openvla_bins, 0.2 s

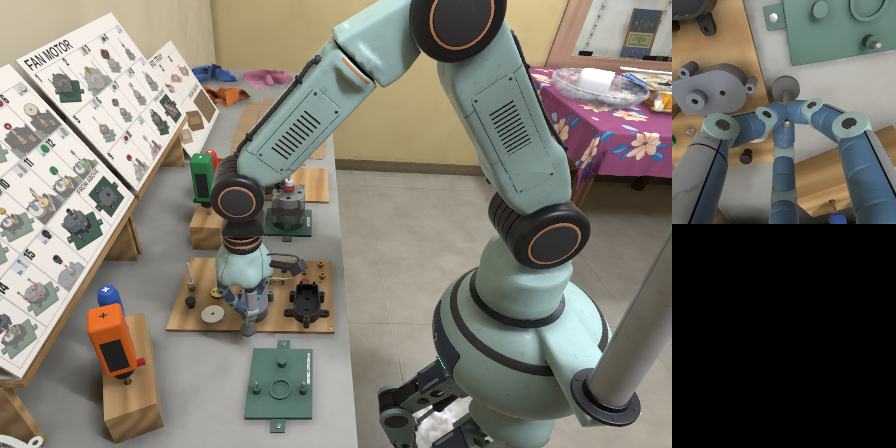R -157 148 738, -8 79 60, -61 44 -66, 0, tips 0 -6 146, 8 4 146, -8 4 146. Base. Camera 671, 8 -80 -60

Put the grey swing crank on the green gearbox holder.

150 149 104 128 128 128 0 128 128 128 128 128 128 128 128 128 128 128 128
